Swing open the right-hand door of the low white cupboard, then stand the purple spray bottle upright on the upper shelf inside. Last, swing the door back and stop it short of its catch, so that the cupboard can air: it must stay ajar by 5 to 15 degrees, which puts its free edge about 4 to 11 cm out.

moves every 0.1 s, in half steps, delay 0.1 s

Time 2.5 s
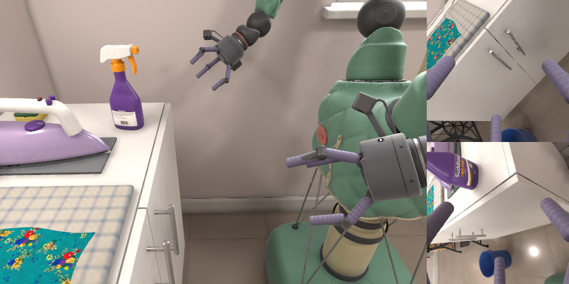C534 R489587465425553460478538590102e578480502 L532578335417547529538512592102e610468337

R502540501e500546500 L502542501e501546498
R502546501e500552500 L502546501e500550500
R502548501e500552500 L502548501e502552501
R503544499e504552499 L502544501e504552508
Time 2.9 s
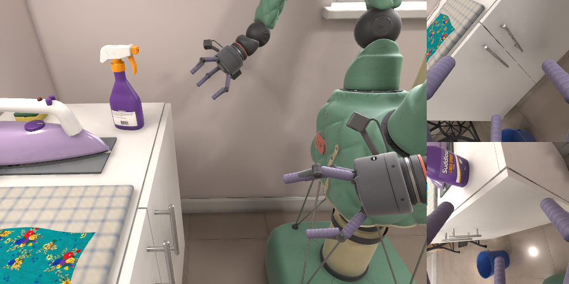C534 R489594465425553460478538590102e578487502 L532586335417548529538512592102e610476337

R502534501e505542497 L502534501e506542508
R502520501e505528497 L502520501e504528506
hold
hold
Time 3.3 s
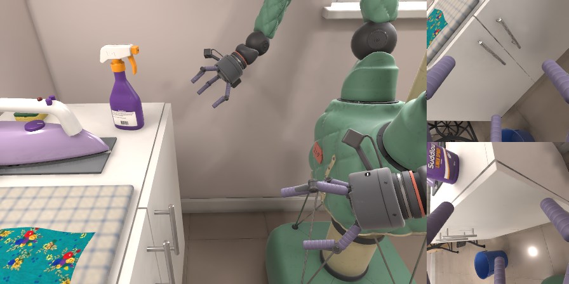C534 R489601465425553460478538590102e579494502 L532592335417547529538512592102e611483338

hold
hold
hold
R499504483505494504492
R499510466511486510483
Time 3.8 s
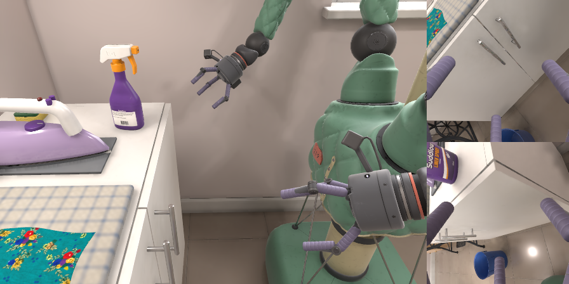C534 R489601465425553460478538590102e579494502 L532592335417547529538512592102e611483338

R498518442518478515500
R497522427523470518476
R496524418526468522500
R497526415528464522492
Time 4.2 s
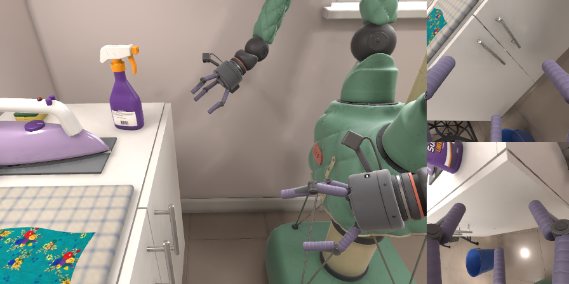C534 R488604458426552457468529590076e576497500 L532592335417548529538512592102e611483338

R498528413528464522500 L502498501
R498528413528464522492
R498528413528464522500
R498528413528464522493
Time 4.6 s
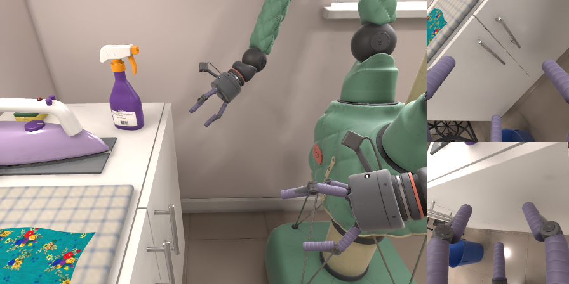C534 R487608444429551451448510585062e570502495 L532592335417548529538512592102e611483338

R498528413528464522500
R498528411528464522494
R498528411528464524500
R496528412528464524496
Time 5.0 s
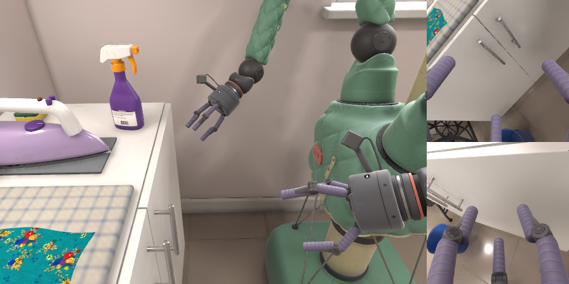C534 R487613430433551445433490573050e564507488 L532592335417548529538512592102e611483338

R498530413528464522500
R498528413528464522497
R498528413528464522500
R498528413526464522500
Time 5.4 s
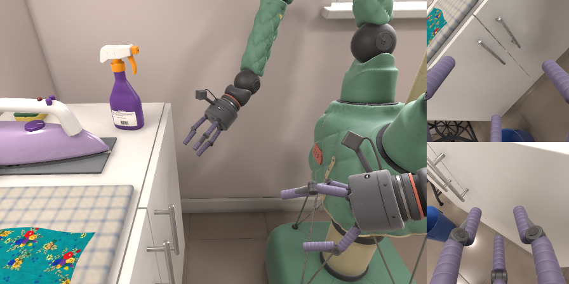C534 R486618416438552441422471556043e559513481 L532593335417548529538512592102e611483338

R497528415528466522497
R497528415528466524496
R497528415528464524500
R498528413528464522500
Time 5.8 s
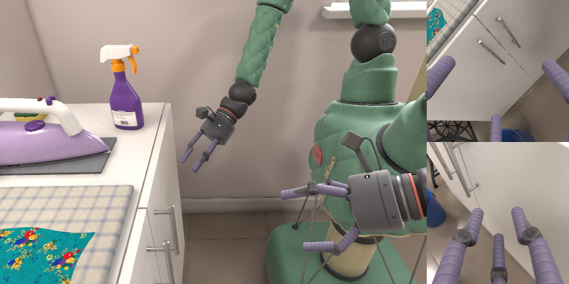C534 R485623402444554438418454534039e556517473 L532593335417548529538512592102e611483338

R497528415528464522500
R497528415528464522500
R498528417526466522500
R499526422526468522500
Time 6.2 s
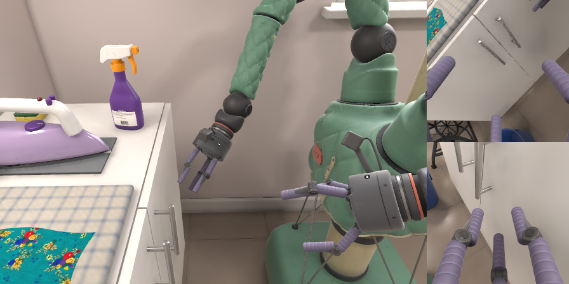C534 R484628389449558436420441510039e552523463 L532593335417548529538512592102e611483338

R500520432521472518500
R500516449516478514500e484520461
R499508470510486508500
R501502485
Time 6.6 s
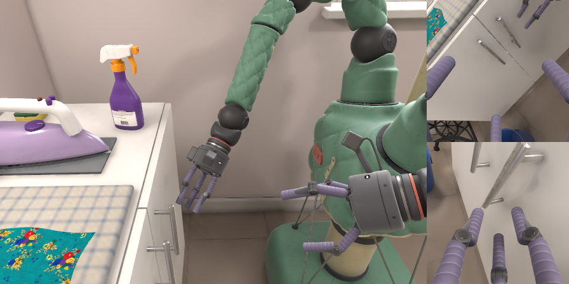C534 R483632377454561436427433489039e550527455 L532593335417548529538512592102e611483338

hold
hold
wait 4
R503494503
hold
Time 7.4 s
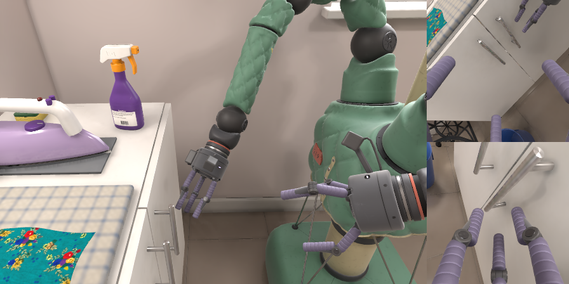C534 R483633375455562436428432485039e549527454 L532593335417547529538512592102e611483338

hold
hold
hold
R490504486
R479514470
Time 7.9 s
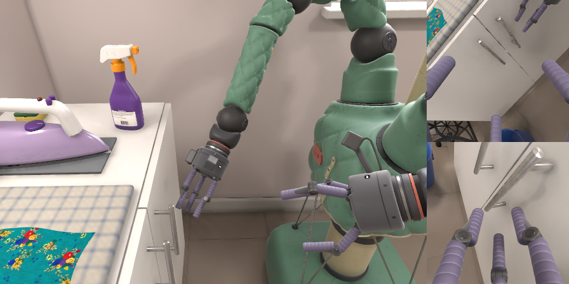C534 R483633375455562436428432485039e549527454 L532593335417547529538512592102e611483338

R467524453
R465528446
R467524449
R470522456
